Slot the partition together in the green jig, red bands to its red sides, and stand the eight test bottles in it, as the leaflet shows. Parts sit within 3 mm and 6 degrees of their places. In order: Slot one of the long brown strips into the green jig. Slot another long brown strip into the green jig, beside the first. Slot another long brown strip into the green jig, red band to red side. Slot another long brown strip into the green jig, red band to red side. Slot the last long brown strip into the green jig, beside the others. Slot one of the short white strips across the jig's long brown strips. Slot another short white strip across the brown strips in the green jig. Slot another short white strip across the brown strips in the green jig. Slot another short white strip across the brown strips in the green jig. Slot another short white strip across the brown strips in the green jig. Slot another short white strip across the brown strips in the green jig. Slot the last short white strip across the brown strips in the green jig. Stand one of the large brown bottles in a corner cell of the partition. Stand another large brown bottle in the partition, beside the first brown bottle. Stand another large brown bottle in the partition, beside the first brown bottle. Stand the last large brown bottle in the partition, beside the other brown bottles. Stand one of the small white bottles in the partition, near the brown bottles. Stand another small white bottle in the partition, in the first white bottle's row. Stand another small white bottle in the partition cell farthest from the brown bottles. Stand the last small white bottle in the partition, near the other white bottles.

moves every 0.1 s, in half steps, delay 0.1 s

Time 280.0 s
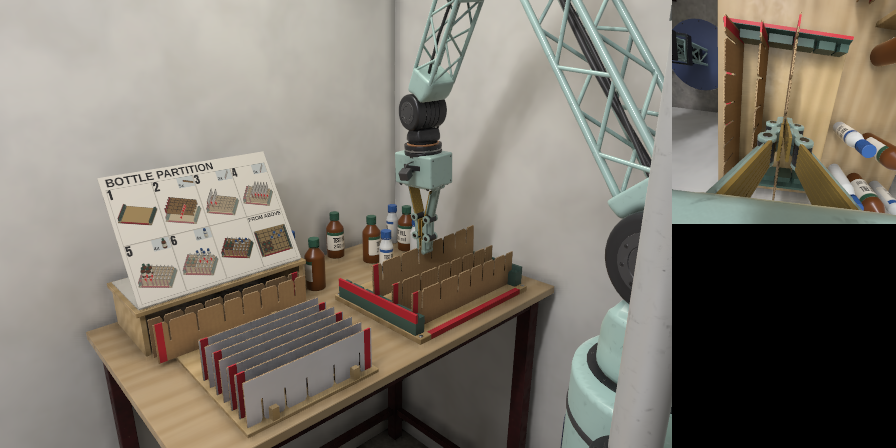C518 R551619569504600502438500578001e574438505

R501530503499500504500
R503528503498500506500
R504524501
R504518501497500503500
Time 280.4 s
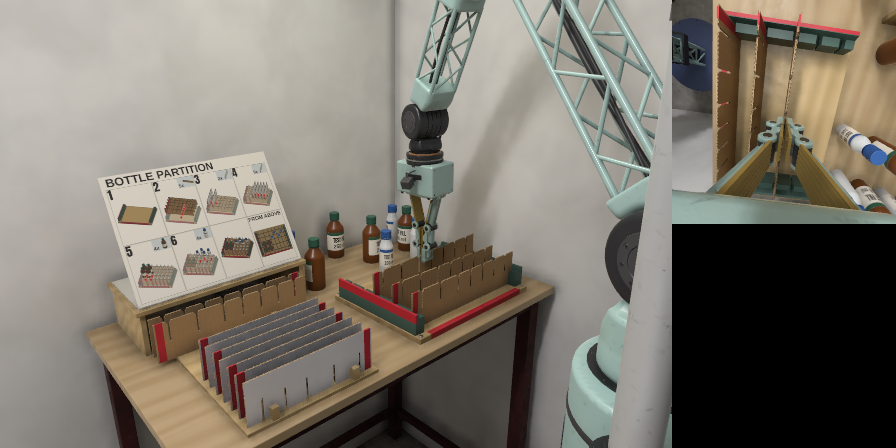C518 R552625570502600501438500578001e574441510

R502512501
R501506503
R500502500
hold
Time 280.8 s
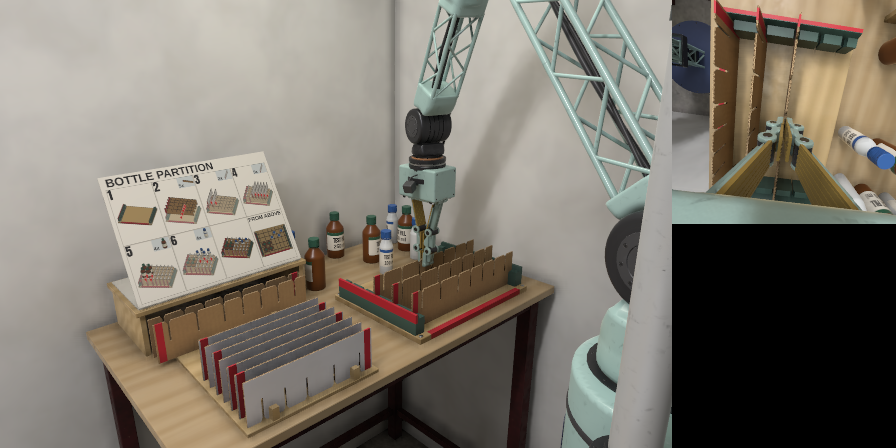C518 R552628570500600500438500578001e575443512

R500502500
R500502500500500500510
R500502500500500500506
hold
hold
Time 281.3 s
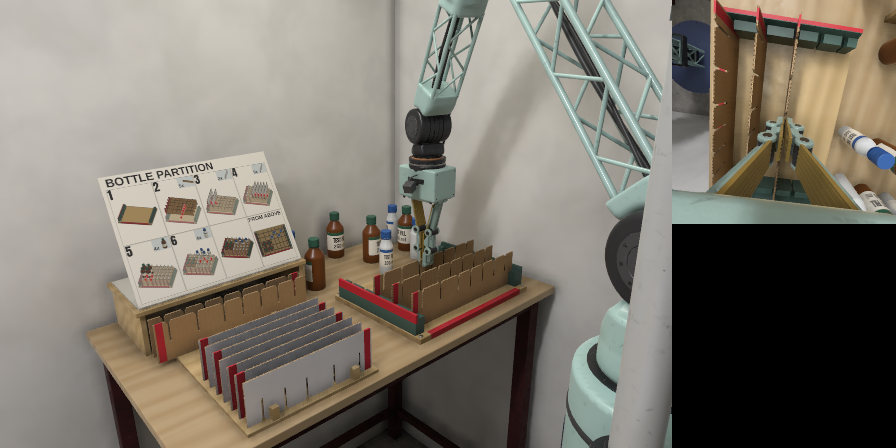C518 R552628570500600500438500578009e575443512

hold
hold
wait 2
R500480500
R498460499
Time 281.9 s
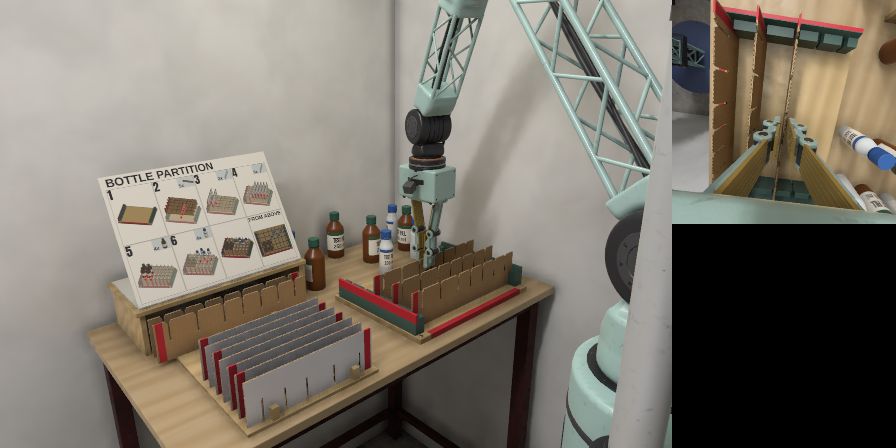C518 R552628570500600500438500578012e574443513

R491448495
R478452490
R450464479
R422476468
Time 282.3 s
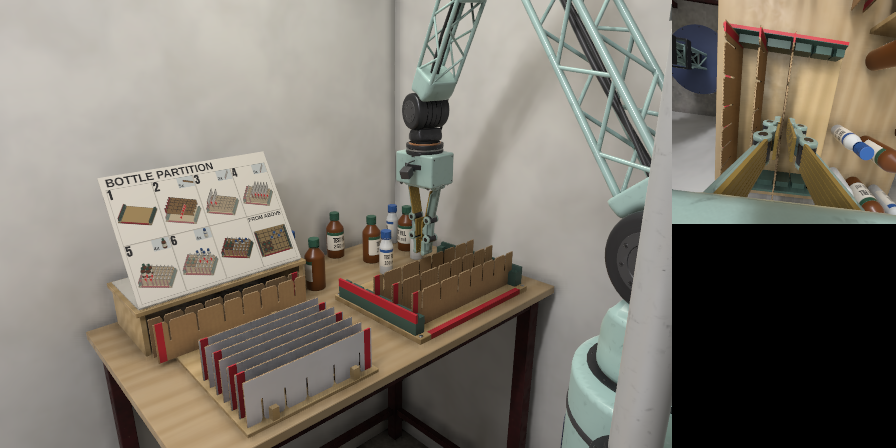C518 R549618569500600500438500578012e576438506

R404488459
R399494456
R397496455
R395498454
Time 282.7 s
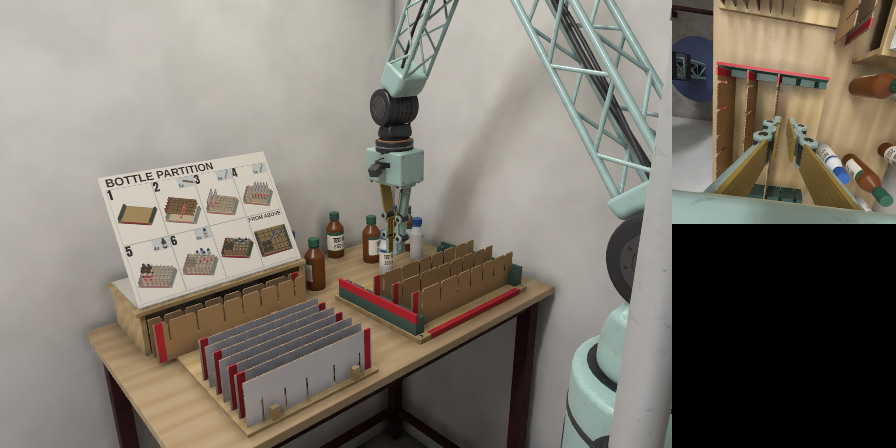C518 R529615560501600501438500578012e566436499

R395498454
R395500454
R394500456
R394498456
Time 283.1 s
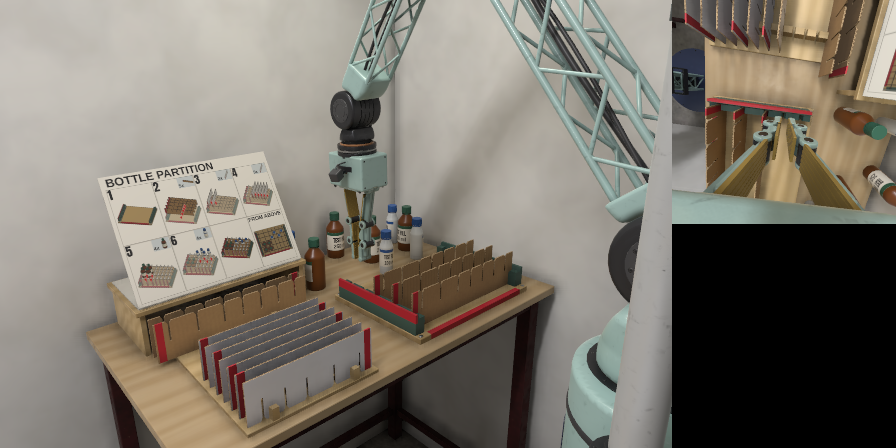C518 R507615551502600501438500578012e553438493

R397498455
R395500454499502504500
R395500454
R395498454
